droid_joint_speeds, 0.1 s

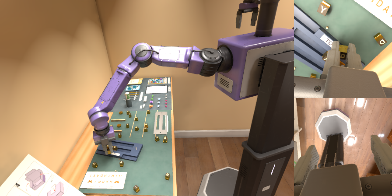R joints 153 50 65 110 -1 -127 101, 377 -195 498, 0 0 -100, 0 -100 0, 94. L joints 117 58 -66 75 74 -60 79, 86 758 86, 0 0 -100, -1 100 0, 15. Torso joints 827. Base. Camera -594 673 729, 85 -18 -50, -26 -96 -11

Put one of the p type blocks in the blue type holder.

[-0.01, -0.01, 0.00, -0.01, 0.00, 0.00, -0.01, 0.00, 0.03, -0.31, 0.05, 0.41, 0.14, 0.14, 1.55, 1.00, 0.000, 0.000, 0.000, 0.00]
